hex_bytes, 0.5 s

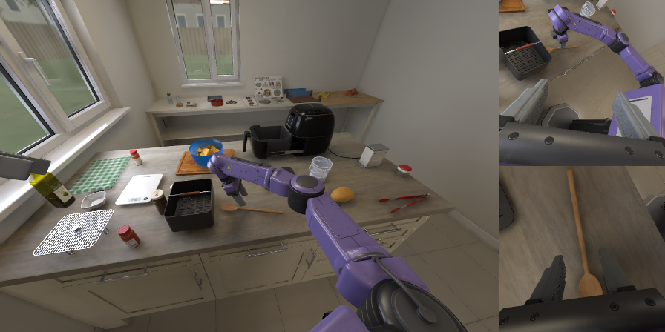R -28 572 509, 42 91 -5, -12 0 -99, 50. L -361 168 216, 72 60 35, 66 -43 -62, 94. Base. Head -27 37. Camera 655, 0 61 80, 100 0 0

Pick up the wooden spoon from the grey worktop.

79D800A68800800800A467F9803803800800800000800800800800800
